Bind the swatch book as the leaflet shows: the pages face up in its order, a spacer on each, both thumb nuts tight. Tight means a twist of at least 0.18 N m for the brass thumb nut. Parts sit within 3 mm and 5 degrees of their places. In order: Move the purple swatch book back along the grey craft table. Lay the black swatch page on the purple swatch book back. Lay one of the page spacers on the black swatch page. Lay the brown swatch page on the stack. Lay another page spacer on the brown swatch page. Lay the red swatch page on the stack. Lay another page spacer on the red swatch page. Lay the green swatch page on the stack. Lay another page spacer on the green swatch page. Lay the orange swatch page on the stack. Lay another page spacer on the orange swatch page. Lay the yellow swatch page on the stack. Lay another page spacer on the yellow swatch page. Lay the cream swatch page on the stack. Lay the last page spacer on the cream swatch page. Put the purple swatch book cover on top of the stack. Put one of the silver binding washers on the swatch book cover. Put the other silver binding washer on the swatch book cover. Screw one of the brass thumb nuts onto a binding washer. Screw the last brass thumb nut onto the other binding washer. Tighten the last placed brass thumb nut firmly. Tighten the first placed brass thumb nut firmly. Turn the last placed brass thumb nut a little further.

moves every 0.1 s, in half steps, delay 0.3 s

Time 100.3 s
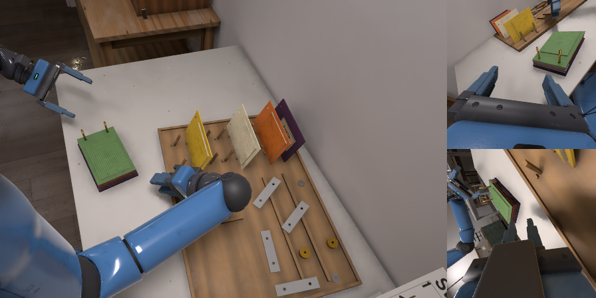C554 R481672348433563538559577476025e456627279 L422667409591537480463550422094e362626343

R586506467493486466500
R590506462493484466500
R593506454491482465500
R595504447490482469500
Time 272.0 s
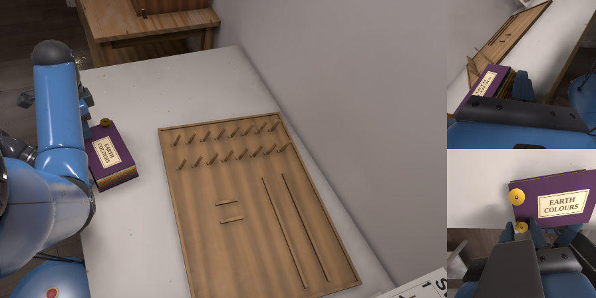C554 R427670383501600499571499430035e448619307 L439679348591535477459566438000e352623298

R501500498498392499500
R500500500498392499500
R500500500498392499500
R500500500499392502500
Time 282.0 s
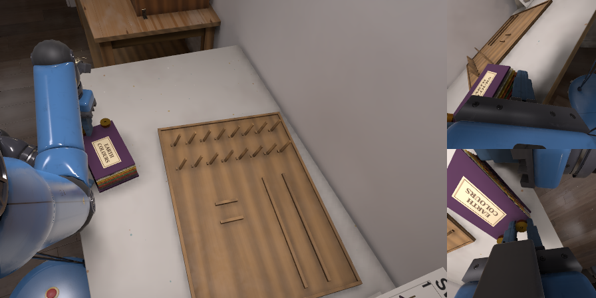C554 R427670383501600499400501502024e448619307 L439679348591535477459566438000e352623298

R500500500502598501500
R500500500502606501500
R500500500501608498500
R500500500501608498500
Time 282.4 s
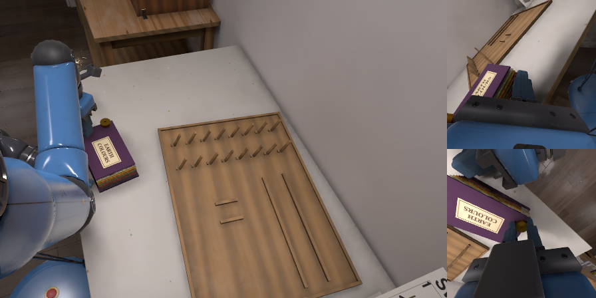C554 R427670383501600499414501551024e449619307 L439679348591535477459566438000e352623298

R500500500502608501500
R500500500502608501500
R500500500501608498500
R500500500501608498500
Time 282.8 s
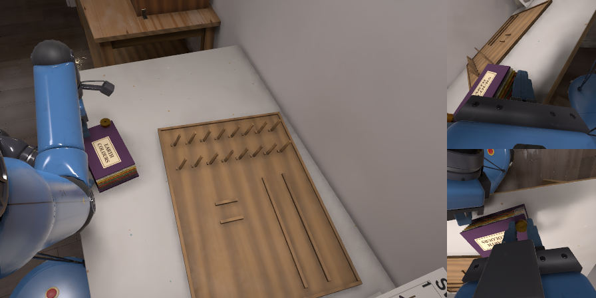C554 R427670383501600499479501598024e449619307 L439679348591535477459566438000e352623298

R500500500503610499500
R500498500503610499500
R500498500503608499500
R500498500503608499500
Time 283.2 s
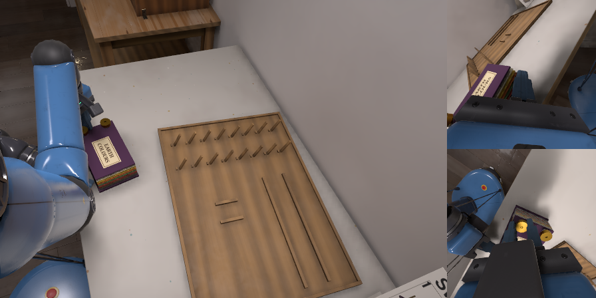C554 R427670383501600499559500581024e448619307 L439679348591535477459566438000e352623298

R500498500503608499500
R500498500503608499500
R500498500503608499500
R500498500500608500500
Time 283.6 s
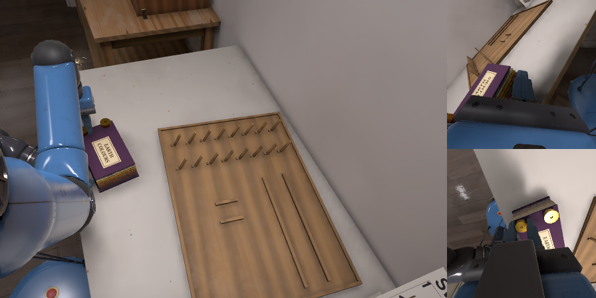C554 R427670383501600499599499511024e449619307 L439679348591535477459566438000e352623298

R500498500500608500500
R500498500503610499500
R500498500503610499500
R500498500503608499500
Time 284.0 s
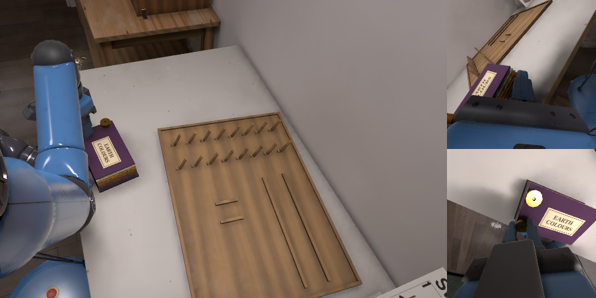C554 R427670383501600499575499434024e449619307 L439679348591535477459566438000e352623298

R500498500502608501500
R500498500502608501500
R500498500503608499500
R500498500503608499500
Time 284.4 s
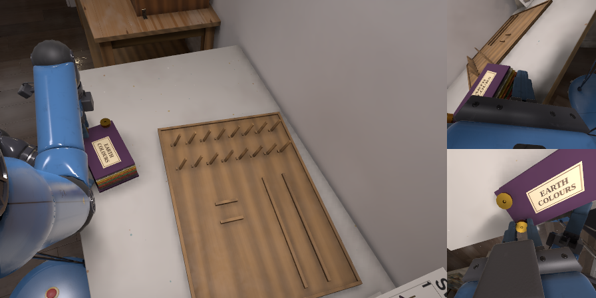C554 R427670383501600499512499401024e448619307 L439679348591535477459566438000e352623298

R500498500503604499500
R500498500503592499500
R500498500503556499500
hold
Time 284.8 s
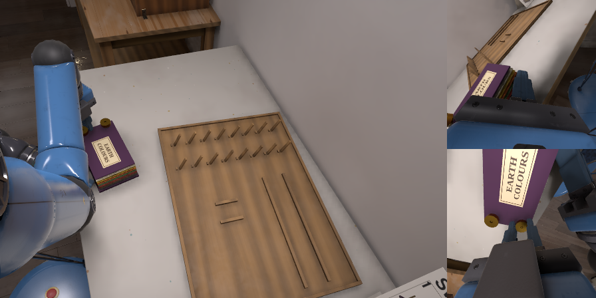C554 R427670383501600499428500431024e448619307 L439679348591535477459566438000e352623298

hold
R500498500500500500500
hold
hold
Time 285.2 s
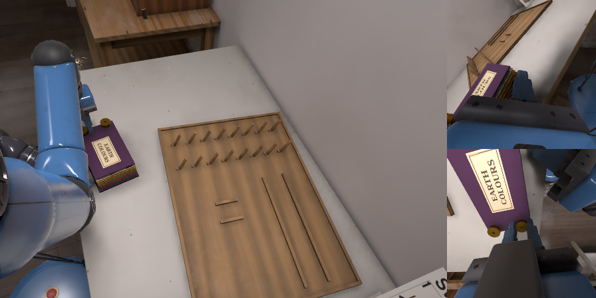C554 R427670383501600499413500450024e449619307 L439679348591535477459566438000e352623298

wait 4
R500498500500500500514
R500498500500500500511
hold
R500498500
R500498500500486500500
R500500500500460500500
R501500498500432500500
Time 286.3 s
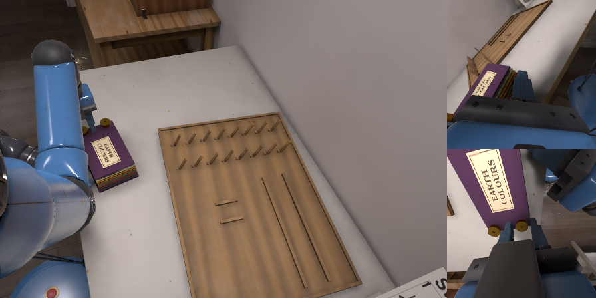C554 R427670383501600499413500450035e449619307 L439679348591535477459566438000e352623298

R499500497498408499500
R498500499498396499500
R500500500500392500500
R500500500500392500500
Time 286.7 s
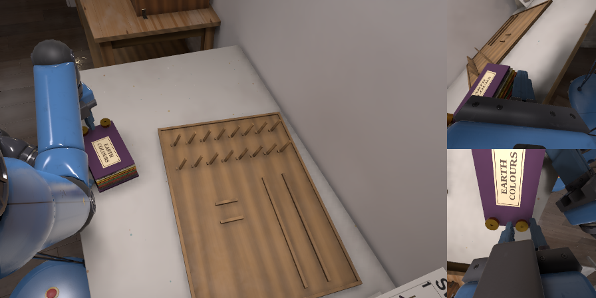C554 R427670383501600499447500415035e448619307 L439679348591535477459566438000e352623298

R500500500498392499500
R500500500497392501500
R500500500497392501500
R500500500500392500500
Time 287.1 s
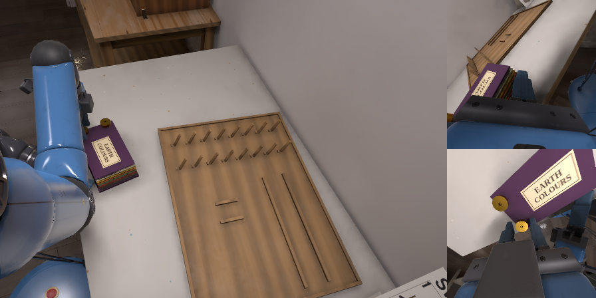C554 R427670383501600500527499404035e448619307 L439679348591535477459566438000e352623298

R500500500500392500500
R500500500498392499500
R500498500498392499500
R500498500499392502500
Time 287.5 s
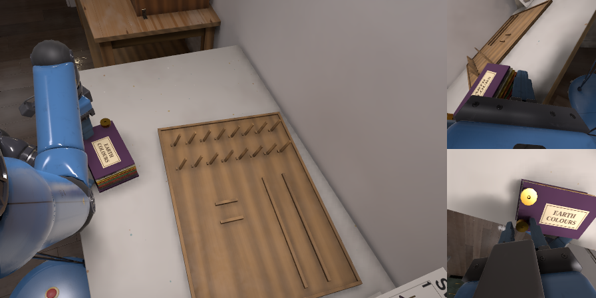C554 R427670383501600500590499455035e448619306 L439679348591535477459566438000e352623298

R500500500499392502500
R500500500498392499500
R501500498498392499500
R500500500500392500500
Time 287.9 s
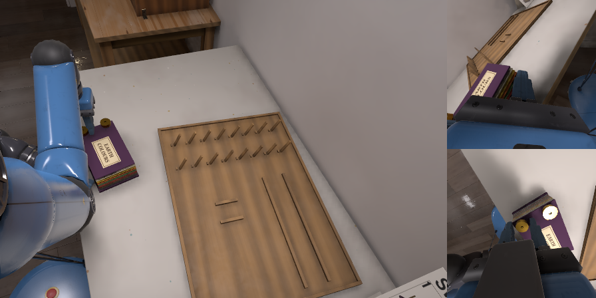C554 R427670383500600500593500536035e449619306 L439679348591535477459566438000e352623298

R500500500500392500500
R500498500500392500500
R500498500498392499500
R500500500498392499500
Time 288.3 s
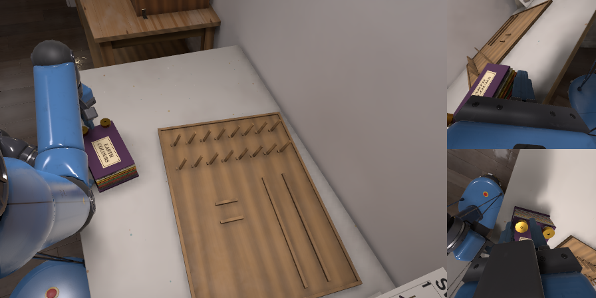C554 R427670383501600500536500593035e448619307 L439679348591535477459566438000e352623298

R500500500500392500500
R501500498499392502500
R501500498497392501500
R500500500500402500500
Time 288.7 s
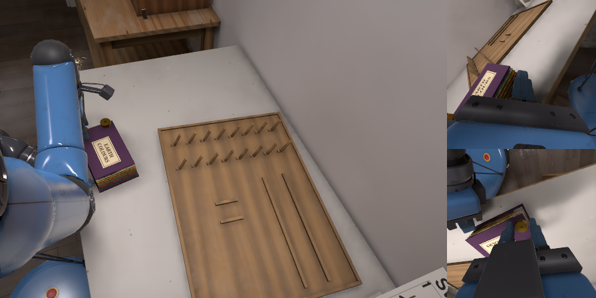C554 R427670383501600499464501593035e448619307 L439679348591535477459566438000e352623298

R499498502500420500500
R500500500500448500500
R500500500500478500500
hold
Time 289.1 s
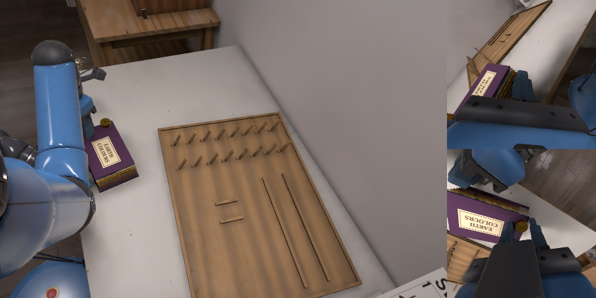C554 R427670383501600499407501536035e448619307 L439679348591535477459566438000e352623298

hold
hold
R500500500500500500465
hold
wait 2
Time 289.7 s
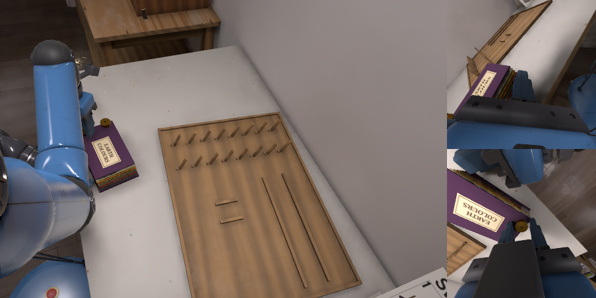C554 R427671383501600499404501526035e448619307 L439679348591535477459566438000e352623298

hold
hold
R500498500500522500500
R500498500500560500500
R500498500502588501500
